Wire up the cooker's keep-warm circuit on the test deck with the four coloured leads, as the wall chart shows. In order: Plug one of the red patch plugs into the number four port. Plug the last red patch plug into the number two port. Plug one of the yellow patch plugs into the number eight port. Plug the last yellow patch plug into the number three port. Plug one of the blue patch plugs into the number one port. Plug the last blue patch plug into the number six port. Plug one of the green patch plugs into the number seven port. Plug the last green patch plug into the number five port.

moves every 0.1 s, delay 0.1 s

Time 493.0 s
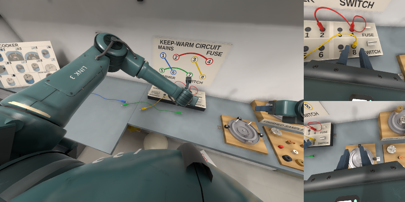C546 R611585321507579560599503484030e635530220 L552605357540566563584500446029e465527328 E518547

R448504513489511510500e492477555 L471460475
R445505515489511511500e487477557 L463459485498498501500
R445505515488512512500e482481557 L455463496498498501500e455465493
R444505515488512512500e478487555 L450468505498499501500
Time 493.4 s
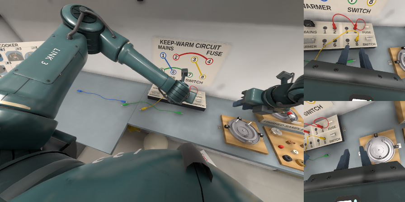C546 R589587326504589545593513466030e629521245 L538588348538568563585500448029e450512326 E518547

R444506514488512511500e474492553 L447473511498499502500
R443507514488511511500e472496549 L446476515498498502500
R443506515489511511500e470500545 L446479517497498501500
R444507515489512511500e468504542 L445482519497499501500e435510480
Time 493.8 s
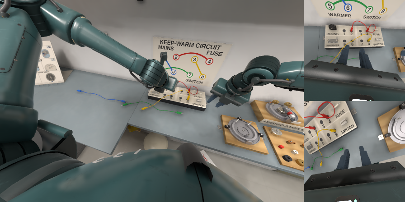C546 R563589332495596527582520447030e616518267 L514576352535570562586500450029e423504318 E518547

R444508515489512511500e467508538 L445483519498499501500e435525480
R444508515489511511500e466512535 L445485521498498502500e442522475
R444509515489511512500e465515532 L446486521e451523472
R445510515489512512500 L446487522499498501500e457526472
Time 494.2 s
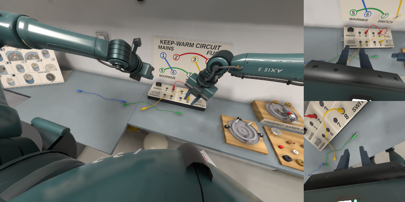C546 R538593338483598512567520429030e600523283 L489569361533573560587500451029e398515306 E518547

R445510515489512511500 L445488522498498502500
R445512515489511511500 L448489521498499502500
R446514515489511511500 L454491519498499501500
R447516515490512511500 L465494514
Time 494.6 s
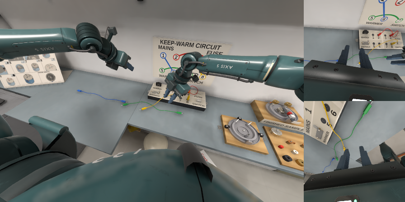C546 R513598344467594498550516415030e581534293 L466564369531575558588500453029e385524295 E518547

R448519515490512511500 L477496509499499501500
R454524514489512511500 L489498505
R462526512490511511500
R476524508492510509500
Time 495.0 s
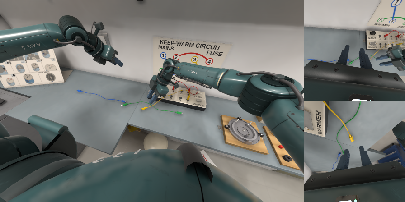C546 R491607349451587489531506405030e561548296 L457562373530577557589500454029e383526293 E518547

R489519504494508507500
R497511502497504504500
hold
hold
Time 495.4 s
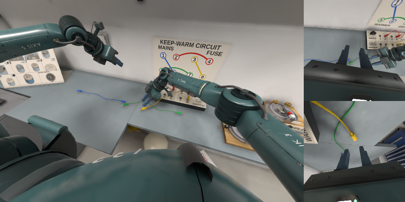C546 R485614350443581487522500402030e556554296 L457562373529577557589500454029e383526293 E518547

hold
hold
hold
R501500501
hold
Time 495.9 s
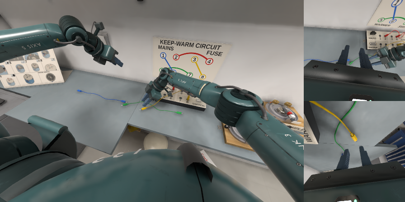C546 R486614351443581487522500403030e557553296 L457562373530577557589500454029e383526293 E518547

hold
hold
R500509497500498500494
R500518496499497500500
R499523496499497500500
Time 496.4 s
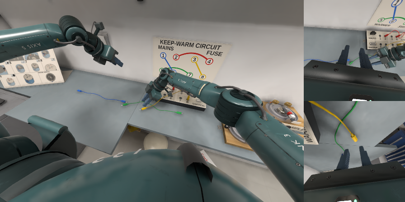C546 R486617350443581486524500403023e555556295 L457562373529577557589500454029e383526293 E518547

R499523497500497500500
R500519498
R500512499500499500500
R500506500
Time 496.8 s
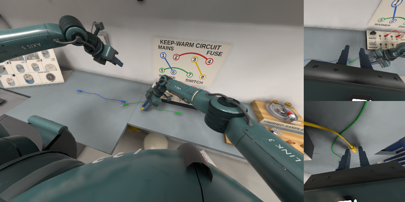C546 R486625349443581483527500404024e549560294 L457562373529577557589500454029e383526293 E518547

hold
hold
R500504500500500499476
hold
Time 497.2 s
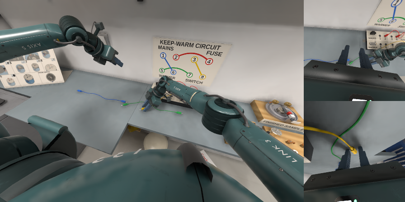C546 R485625349443581483528500404023e549560294 L457562373529576557589500454029e383526293 E518547

hold
hold
hold
hold
R502497501505497493500
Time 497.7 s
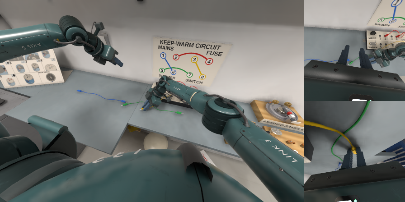C546 R486625349444581483528500404013e549560294 L457562373529576557589500454029e383526293 E518547

R507489502510494487500
R516478504512493483500
R525472505513492481500
R533474507514491480500
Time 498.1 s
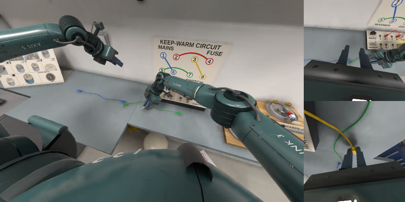C546 R491619350463592493537508407013e557548297 L457562373530577557589500454029e383526293 E518547

R538478509514491480500e515460502 Le500500500
R541482511514491480500
R542485513514491480500
R543489514514491480500
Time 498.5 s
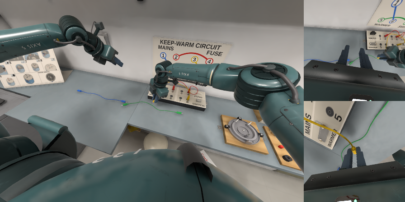C546 R508610355492599512553514417013e563532297 L457562373530576557589500454029e383526293 E518547

R543491516514491480500
R542493518514491480500
R542495521515492480500e504490498
R541498523515492480500e506501500
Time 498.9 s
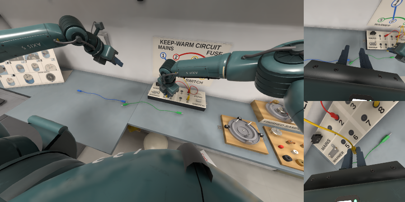C546 R527606363518592535569514428013e566524295 L457562373530577557589500454029e383526293 E518547

R539500525514491480500e508510501
R535502526514491479500e506518502
R531503527515491480500e504523503
R523503525513493483500e501522502
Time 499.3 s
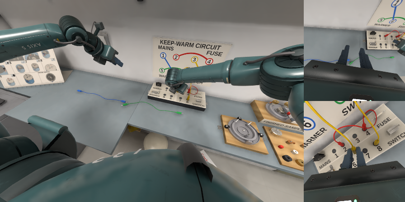C546 R543606375537573558581506441013e569531296 L457562373529577557589500454029e383526293 E518547

R517502521509495488500e500521502
R510502515505497493500e501515500
R506502509e502511500
R503501505
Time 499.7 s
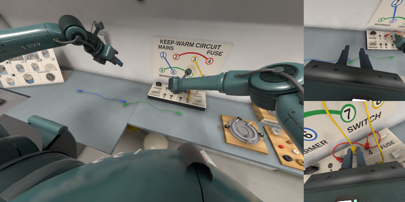C546 R549607383543559568585499447013e569539296 L457562373530576557589500454029e383526293 E518547

hold
hold
hold
hold
hold
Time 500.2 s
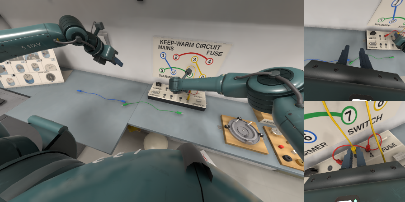C546 R550607384543559568585500447013e569539296 L457562373530577557589500454029e383526293 E518547

R499500499
hold
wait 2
R501504500
R501508501
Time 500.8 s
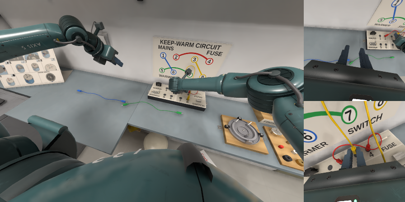C546 R550607384543559568585500447013e569539296 L457562373530577557589500454029e383526293 E518547

R500510501
R500509500
R500509500
R500509500
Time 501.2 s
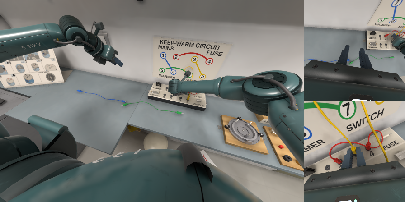C546 R550612384543559568585500447013e568542296 L457562373530577557589500454029e383526293 E518547

R499506499
hold
hold
R500503500
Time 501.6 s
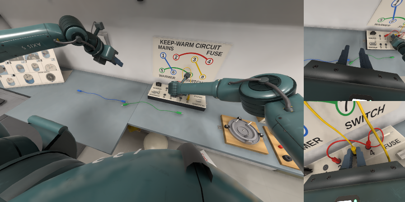C546 R550613384543559568585500447013e568543296 L457562373530577557589500454029e383526293 E518547

R500507500
R500512500499499501500
R500515500498499502500
R500517500
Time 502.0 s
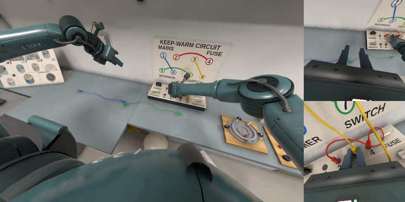C546 R550615385543559569585500447013e568544297 L457562373530576557589500454029e383526293 E518547

R500515500
hold
R500510499497500501500
R500504499498500501500
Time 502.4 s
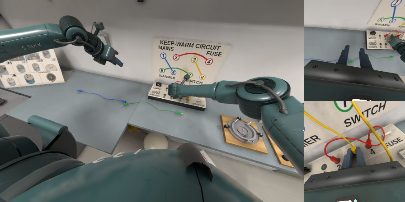C546 R550615385543558569585500447013e567545297 L457562373530576557589500454029e383526294 E518547

R500501499499500501500
R500499499
hold
hold
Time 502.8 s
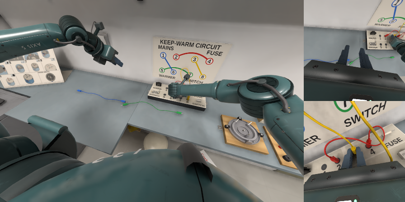C546 R550615384543559569585500447013e568544296 L457562373529577557589500454029e383526293 E518547

hold
R500499499500500500517 L497506499494494498500
R499498498 L494512498488488496500
R495492492 L493518497484485494500
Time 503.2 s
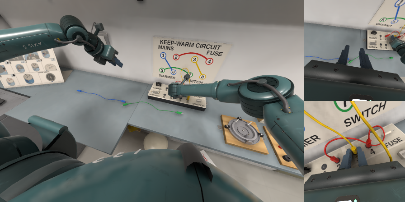C546 R550614384543559569585500447027e568544296 L456565372527581553593493463029e384525294 E518547

R490485484 L493523497482483493500
R484479476 L494525497482482492500e506496507
R482474471 L495525496482482492500e506500508
R484467466 L496524496482482493500e506504509
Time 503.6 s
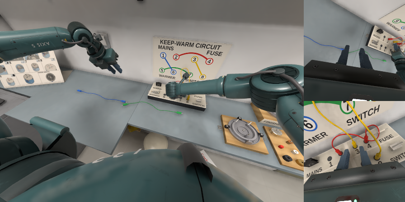C546 R544606374542558569585500448030e571534296 L453575371526590536597475493029e386524297 E518547

R490461463 L497524497482483493500e506505509
R507459463 L497523497482483492500e506505509
R524461466 L498523496482482492500e506503508
R537466469 L498523496482482493500
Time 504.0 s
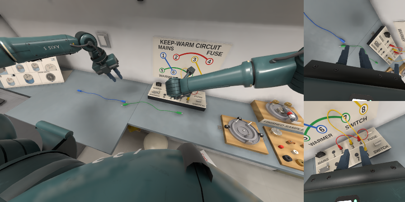C546 R546588358542558569585500448030e582518291 L452586369530594517590466528029e389526301 E518547

R545471471 L498523497482483493500
R549475473 L499523497482483493500
R551478474 L499523497482482492500
R552479475 L499522497482482492500
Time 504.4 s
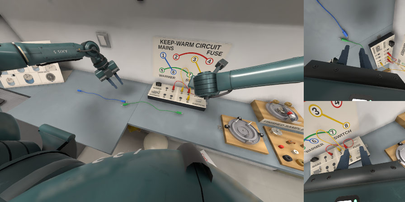C546 R567576346542558569585500448030e602508275 L451596368539592500574469560029e391529305 E518547

R552481475e540488452 L500522498482482493500
R552483476e540498448 L500522498482483493500
R553483476e541512443 L501522498482483492500
R554484477e540525440 L501520498482482492500
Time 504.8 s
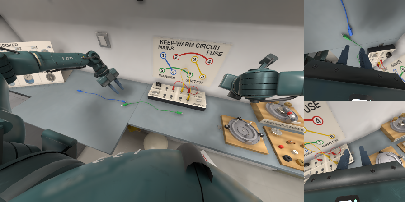C546 R591568336542559569585500448030e621508252 L451606367552585487551482584029e395534309 E518547

R554485477e532527440 L501517499482483493500
R551488478e523528444 L502513499485486494500
R546489481e515527451 L501509499489489496500
R535491486e508520465 L500504500494494498500
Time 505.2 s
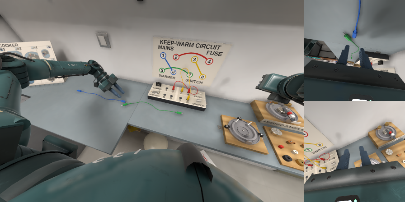C546 R613562327542559569585500448030e633521227 L452612367563575481529499596029e397539311 E518547

R523494491
R511498495
hold
hold
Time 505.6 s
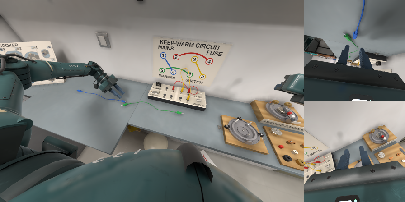C546 R620561324543559569585500447030e634524221 L452612367564575481528500596029e397540311 E518547

hold
L500509498500499500494
L501519497
L501524497
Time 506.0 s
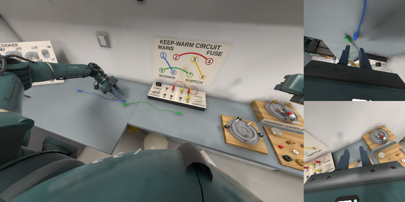C546 R620561324543559569585500447030e634524221 L452617366564575482527500596023e398541312 E518547

L500523498
L500518499
L500512500
L500506500
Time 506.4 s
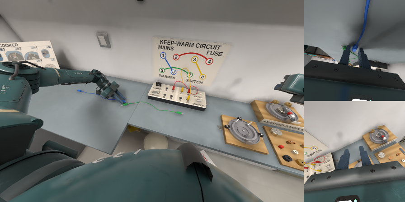C546 R620561324543559569585500447030e634524221 L453624365564574482527500596023e399545313 E518547

hold
hold
L500503500500500500477
hold
hold
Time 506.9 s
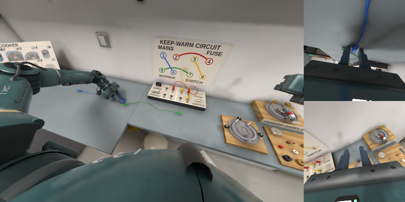C546 R620561324543559569585500447030e634524222 L452624366565574482528500596017e399546313 E518547

hold
hold
hold
L501498501498494499500
L503493501495487496500
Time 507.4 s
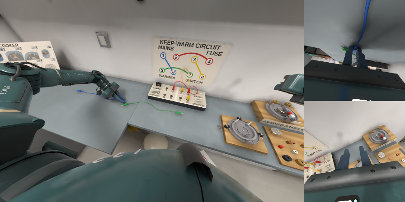C546 R620561324543559569585500447030e634524222 L452624366565574482526500596012e399545312 E518547

L507484500492481493500
L510478499489477491500e483491485
L514477497486475489500
L518481495483475489500
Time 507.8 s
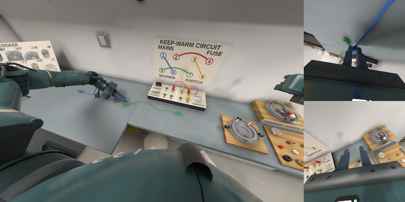C546 R620561324543559569585500447030e634524221 L456617365577564495496513599012e392543306 E518547

L521485494480476489500
L522487494479478489500
L523490494478479490500
L523491495477480490500
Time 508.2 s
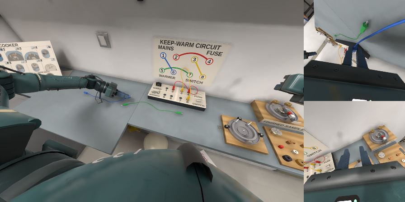C546 R620561324543559569585500447030e634524221 L465610363586550507468544584012e388543302 E518547

L523492496476481490500
L523493497475482491500
L524493497475482492500
L524492498475482492500e504498505
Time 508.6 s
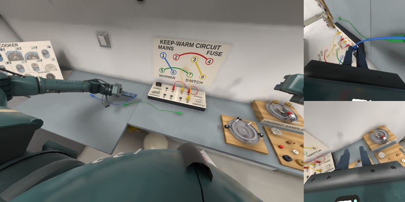C546 R620561324543559569585500447030e634524221 L476607361590541516457576549012e388543302 E518547

L524491500474483491500e505497506
L523490501474483491500e506497507
L523490502474483492500e506496507
L523489504474484493500e508498508
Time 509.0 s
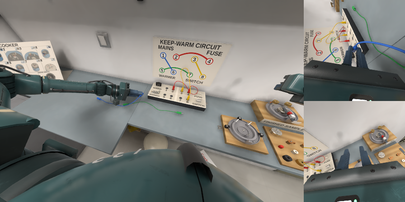C546 R620561324543559569585500447030e634524221 L486603362590536525462592503012e391542305 E518547

L522490506474484493500e509498509
L523491508474483492500e512496512
L523493510473483493500e514496513
L522495512473483494500
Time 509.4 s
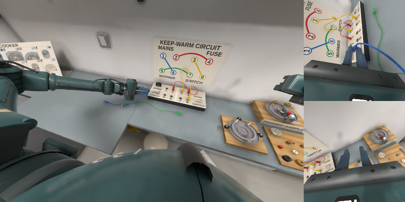C546 R620561324543559569585500447030e634524221 L497599365587537532478588458012e396541310 E518547

L521497514474482495500
L521499516475481496500
L520502517475481496500
L519505517475480496500
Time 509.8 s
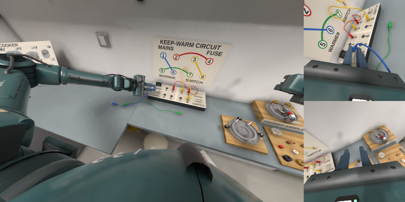C546 R620561324543559569585500447030e634524221 L506598371580545539502564423012e405540317 E518547

L517506518476479496500
L516508518477479497500
L516508518477478497500
L516508518478477496500
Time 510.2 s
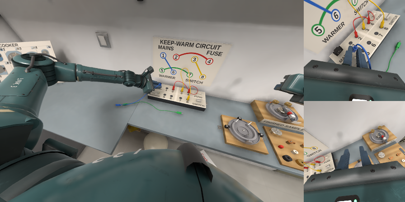C546 R620561324543559569585500447030e634524221 L514601379570556545532531411012e415544323 E518547

L515509517480477497500
L514508516482479497500
L514507516488483498500
L514507515494488499500
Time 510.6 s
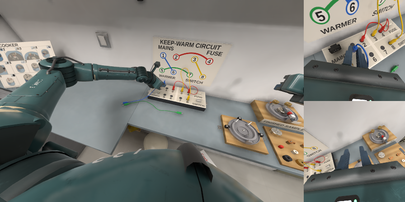C546 R620561324543559569585500447030e634524221 L521605387558566548562502421012e426548327 E518547

L513505513498494500500
L510503511501498500500
L505501506501499500500
Le503498501
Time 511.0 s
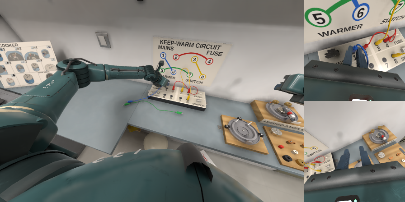C546 R620561324543559569585500447030e634524221 L526607392554567551568500427012e433550328 E518547

hold
L500500500
hold
L500502500
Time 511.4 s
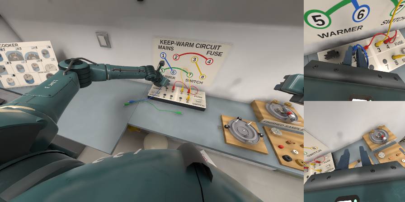C546 R620561324543559569585500447030e634524221 L526607392554567551569500427012e433549328 E518547

L501506499
L501509499
L500509499
L500508500
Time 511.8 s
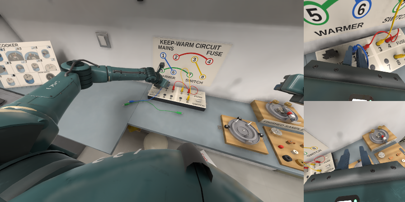C546 R620561324543559569585500447030e634524221 L526610392554567551569500427012e434551328 E518547

L500509500
L500507499
hold
L500505500
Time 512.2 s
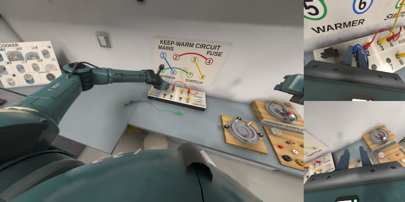C546 R620561324543559569585500447030e634524222 L526612392554567551569500427012e434553328 E518547

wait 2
L500509500499500501500
L500514501499500502500
L500516501498500502500
L500519500
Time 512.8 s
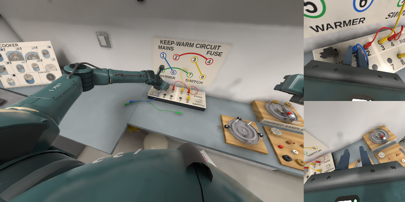C546 R620561324543559569585500447030e634524222 L526613393554567551568501427012e435554328 E518547

L500519500
hold
L499513499498500502500
L499508499
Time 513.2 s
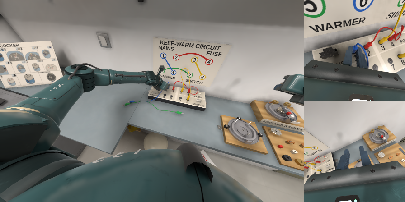C546 R620561324543559569585500447030e634524222 L526613393555566552568500427012e435554328 E518547

L499505499499500501500e500495501
L499503499e501496501
L499502499
hold
